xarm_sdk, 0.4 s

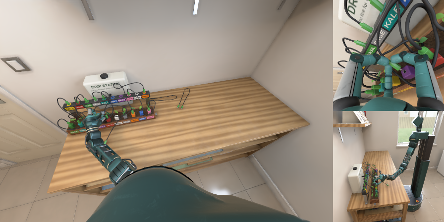R 673 336 119, 94 13 -31, -30 -9 -95, 7, tips 0 -8 133, 12 7 137, -11 6 137. Base. Camera 101 -18 709, 62 -15 -77, -24 -97 0
arm.set_servo_cartesian([673.0, 336.3, 118.8, -108.3, -2.6, -81.1])
arm.set_gripper_position(40)
arm.move_thumb(0.0, -8.2, 133.3)
arm.move_index(12.5, 7.2, 137.4)
arm.move_middle(-11.1, 6.4, 137.4)
base.move(0.0, 0.0, 0.0)

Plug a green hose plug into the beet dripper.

arm.set_servo_cartesian([669.4, 333.5, 109.3, -108.1, -2.3, -80.9])
arm.set_gripper_position(0)
arm.move_thumb(0.0, -0.9, 127.8)
arm.move_index(-8.6, -4.8, 121.4)
arm.move_middle(8.3, -4.6, 121.2)
